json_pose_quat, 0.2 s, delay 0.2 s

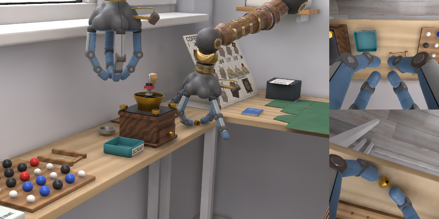R 472 -160 4, 11 -8 -99, 58 81 0, 34, tips 0 -27 163, 145 0 158, 0 27 162, -146 0 157. L 573 281 229, 0 1 -100, -62 79 1, 25, tips 0 22 179, 22 0 179, 0 -22 179, -22 0 179. Camera 7 1529 461, 32 -92 -23, -94 -33 4
{"right": {"position": [0.472, -0.160, 0.004], "rotation": [0.066, 0.306, 0.949, -0.023], "gripper": 0.034, "thumb": [0.000, -0.027, 0.163], "index": [0.145, 0.000, 0.158], "middle": [0.000, 0.027, 0.162], "ring": [-0.146, 0.000, 0.157]}, "left": {"position": [0.573, 0.281, 0.229], "rotation": [0.001, -0.326, 0.945, 0.003], "gripper": 0.025, "thumb": [0.000, 0.022, 0.179], "index": [0.022, 0.000, 0.179], "middle": [0.000, -0.022, 0.179], "ring": [-0.022, 0.000, 0.179]}}

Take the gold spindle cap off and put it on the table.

{"right": {"position": [0.472, -0.159, -0.001], "rotation": [0.067, 0.306, 0.949, -0.022], "gripper": 0.029, "thumb": [0.000, -0.022, 0.163], "index": [0.147, 0.000, 0.158], "middle": [0.000, 0.023, 0.163], "ring": [-0.146, 0.001, 0.157]}, "left": {"middle": [0.000, -0.023, 0.179], "ring": [-0.023, 0.000, 0.179]}}
